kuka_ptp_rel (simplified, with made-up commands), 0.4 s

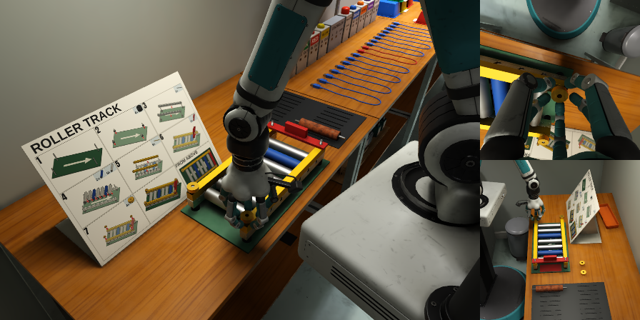R joints -27 18 141 0 21 -36, 351 149 83, 0 0 -100, 45 89 0, 35, tips 0 -26 147, 24 -8 147, 15 20 147, -15 21 147, -24 -8 146. Torso joints 780. Base. Camera -41 501 662, 60 -50 -63, -65 -76 -1

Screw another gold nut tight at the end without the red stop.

PTP_REL {A1 -0.05, A2 0.04, A3 -0.08, A4 -0.20, A5 0.18, A6 -45.66}
GRIP(35.8)
